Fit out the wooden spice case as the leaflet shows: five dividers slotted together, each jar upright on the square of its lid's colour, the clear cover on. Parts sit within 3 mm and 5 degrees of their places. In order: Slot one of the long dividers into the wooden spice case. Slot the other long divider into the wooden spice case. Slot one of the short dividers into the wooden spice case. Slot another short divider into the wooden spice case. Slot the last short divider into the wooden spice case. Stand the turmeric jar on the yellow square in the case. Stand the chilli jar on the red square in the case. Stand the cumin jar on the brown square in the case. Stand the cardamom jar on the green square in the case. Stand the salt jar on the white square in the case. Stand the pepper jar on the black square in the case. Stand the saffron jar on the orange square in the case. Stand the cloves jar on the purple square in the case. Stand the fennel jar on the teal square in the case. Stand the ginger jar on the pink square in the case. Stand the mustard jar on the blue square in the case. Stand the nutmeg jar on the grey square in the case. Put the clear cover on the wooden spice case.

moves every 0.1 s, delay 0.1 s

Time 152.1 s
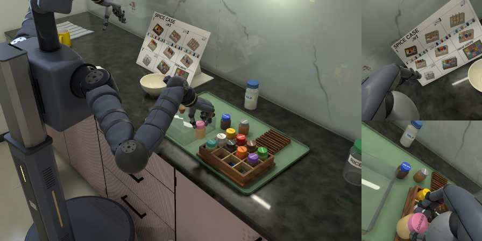C535 R521704538500600500588500548028t515524624i524566625m506567625r491541557l479541552e468674453 L426657666500600500437500422096t515512623i521394624m504394625r487393622l472396602e342640678

R525492479500518500500
R525499478500518500500r500502499
R524507479500518500500
R522514482499518500500e504498501
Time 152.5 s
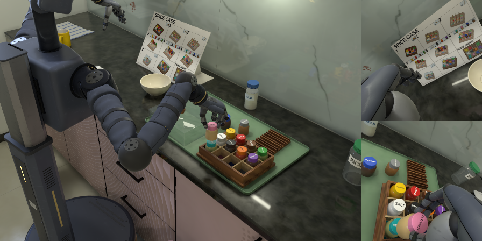C535 R532701529500600500598500522028t515524624i524566625m506567625r490542556l478542551e470673454 L426657666500600500437500422096t515512623i521394624m504394625r487393622l472396602e342640678

R516519487499517499500e505501503
R510521492500514499500
R504518496500509500500
R500512498499505500500
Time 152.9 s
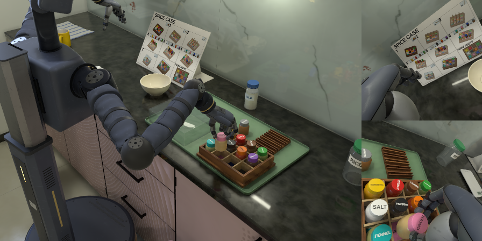C535 R539709523500600500600500497028t515524624i524566625m506567625r490543556l478542551e472672455 L426657666500600500437500422096t515512623i521394624m504394625r487393622l472396602e342640678

R500505500
hold
hold
hold
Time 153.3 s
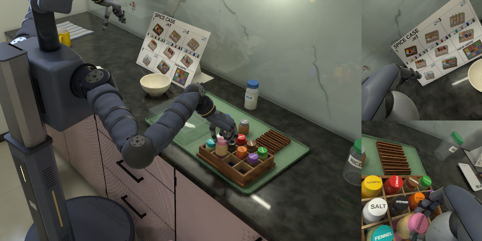C535 R540712522500600499600500492028t515524624i524566625m506567625r490543556l478542551e472672455 L426657666500600500437500422096t515512623i521394624m504394625r487393622l472396602e342640678

R500503501
R500507501500500501500
R500511500
R500515500
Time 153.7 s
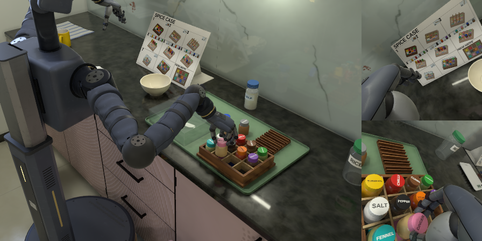C535 R540714522499600500600501492028t515524624i524566625m506567625r490543556l478542551e473671455 L426657666500600500437500422096t515512623i521394624m504394625r487393622l472396602e342640678

R500516500
R500515500
R500511500
R500506500
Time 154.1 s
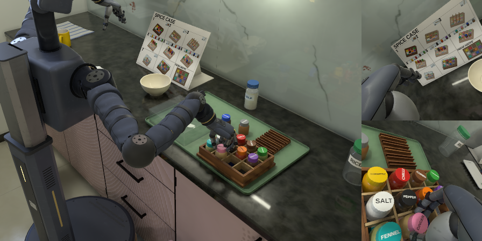C535 R540721522499600499600501492028t515524624i524566625m506567625r490543556l478542551e473671455 L426657666500600500437500422096t515512623i521394624m504394625r487393622l472396602e342640678

hold
R499500500
hold
Ri498491497m501491497
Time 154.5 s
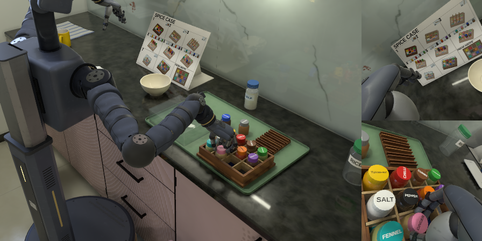C535 R540722522499600499600501492028t515524624i524566625m506567625r490543556l478542551e473671455 L426657666500600500437500422096t515512623i521394624m504394625r487393622l472396602e342640678

Rt500513497i498493498m501493498
Rt500505499i500498499m500498499
R500500500500499500500t500499500i501501500m499501500
Rt500498500i501502500m499502500
R500499500500501500500t500497500i500503500m499503500
